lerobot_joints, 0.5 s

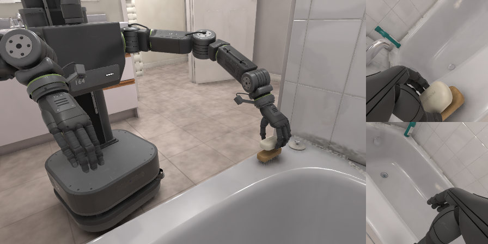R joints 104 62 -100 116 -114 68 -121, 532 -243 225, 0 0 -100, 100 0 0, 81, tips 13 -10 103, 18 89 104, 3 90 105, -11 90 102, -24 88 86. L joints 86 37 -107 59 92 -35 10, 690 259 68, -1 0 -100, -96 27 1, 41, tips 13 -13 104, 18 -66 105, 4 -66 105, -10 -65 102, -23 -63 92. Torso joints 288. Camera 925 -369 453, -63 64 -44, 73 68 -6
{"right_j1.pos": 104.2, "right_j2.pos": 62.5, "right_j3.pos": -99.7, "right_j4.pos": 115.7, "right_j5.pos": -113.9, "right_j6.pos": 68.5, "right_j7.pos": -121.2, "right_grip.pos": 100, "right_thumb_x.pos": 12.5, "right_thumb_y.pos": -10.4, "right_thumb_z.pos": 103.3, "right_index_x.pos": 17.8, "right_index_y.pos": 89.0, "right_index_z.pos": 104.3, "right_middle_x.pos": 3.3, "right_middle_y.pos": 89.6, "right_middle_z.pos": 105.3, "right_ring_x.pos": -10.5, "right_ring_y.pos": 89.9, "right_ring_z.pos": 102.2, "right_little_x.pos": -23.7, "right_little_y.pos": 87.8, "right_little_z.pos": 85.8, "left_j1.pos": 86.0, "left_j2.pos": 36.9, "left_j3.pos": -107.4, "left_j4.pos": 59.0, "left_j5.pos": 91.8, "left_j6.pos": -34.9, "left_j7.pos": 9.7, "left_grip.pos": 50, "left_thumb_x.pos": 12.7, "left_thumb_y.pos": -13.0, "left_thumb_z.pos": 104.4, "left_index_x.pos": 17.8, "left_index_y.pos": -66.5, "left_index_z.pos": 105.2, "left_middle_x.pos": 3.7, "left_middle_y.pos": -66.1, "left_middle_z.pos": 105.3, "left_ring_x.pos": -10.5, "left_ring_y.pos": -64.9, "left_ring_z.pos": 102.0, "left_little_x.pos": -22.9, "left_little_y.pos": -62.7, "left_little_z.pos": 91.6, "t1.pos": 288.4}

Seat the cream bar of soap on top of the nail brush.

{"right_j1.pos": 104.2, "right_j2.pos": 62.5, "right_j3.pos": -99.7, "right_j4.pos": 115.7, "right_j5.pos": -113.9, "right_j6.pos": 68.5, "right_j7.pos": -121.2, "right_grip.pos": 100, "right_thumb_x.pos": 12.5, "right_thumb_y.pos": -10.3, "right_thumb_z.pos": 103.3, "right_index_x.pos": 17.8, "right_index_y.pos": 89.0, "right_index_z.pos": 104.3, "right_middle_x.pos": 3.3, "right_middle_y.pos": 89.6, "right_middle_z.pos": 105.3, "right_ring_x.pos": -10.6, "right_ring_y.pos": 89.9, "right_ring_z.pos": 102.2, "right_little_x.pos": -23.7, "right_little_y.pos": 87.8, "right_little_z.pos": 85.8, "left_j1.pos": 84.6, "left_j2.pos": 36.7, "left_j3.pos": -107.6, "left_j4.pos": 58.7, "left_j5.pos": 90.8, "left_j6.pos": -33.0, "left_j7.pos": 10.3, "left_grip.pos": 32, "left_thumb_x.pos": 12.2, "left_thumb_y.pos": -25.2, "left_thumb_z.pos": 102.4, "left_index_x.pos": 17.7, "left_index_y.pos": -60.1, "left_index_z.pos": 104.5, "left_middle_x.pos": 3.2, "left_middle_y.pos": -61.9, "left_middle_z.pos": 103.9, "left_ring_x.pos": -10.3, "left_ring_y.pos": -62.9, "left_ring_z.pos": 101.7, "left_little_x.pos": -22.9, "left_little_y.pos": -62.5, "left_little_z.pos": 91.6, "t1.pos": 288.4}
